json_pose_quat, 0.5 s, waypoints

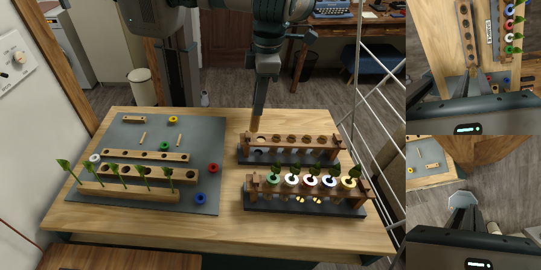R 372 -141 1260, 0 0 -100, 0 -100 0, 2. L 500 653 1095, 0 0 -100, 94 34 0, 25. Base. Camera 998 744 1485, -62 -33 -71, -43 90 -5
{"right": {"position": [0.372, -0.141, 1.260], "rotation": [0.001, 1.000, -0.001, -0.001], "gripper": 0.002}, "left": {"position": [0.500, 0.653, 1.095], "rotation": [0.002, 0.572, 0.820, 0.000], "gripper": 0.025}, "base": [0.000, 0.000, 0.000]}

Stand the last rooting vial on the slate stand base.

{"right": {"position": [0.373, -0.142, 1.259], "rotation": [0.001, 1.000, 0.000, -0.002], "gripper": 0.006}, "left": {"position": [0.484, 0.678, 1.062], "rotation": [-0.002, 0.567, 0.824, 0.001], "gripper": 0.001}}
